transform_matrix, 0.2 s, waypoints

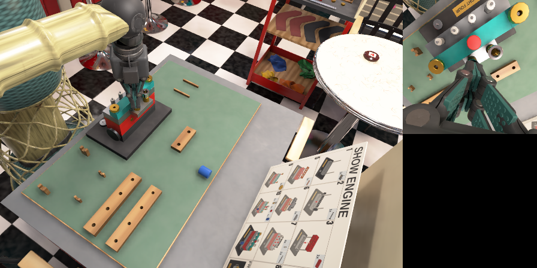R 586 61 199, 0 0 -100, 71 70 0, 0. Base. Camera 970 -282 724, -27 54 -80, 82 56 10
matrix: -0.704 0.710 -0.002 0.586 0.710 0.704 -0.001 0.061 0.001 -0.002 -1.000 0.199; gripper: 0.000
base: 0.000 0.000 0.000

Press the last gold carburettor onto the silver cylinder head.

matrix: -0.705 0.709 -0.003 0.587 0.709 0.705 -0.001 0.061 0.002 -0.002 -1.000 0.198
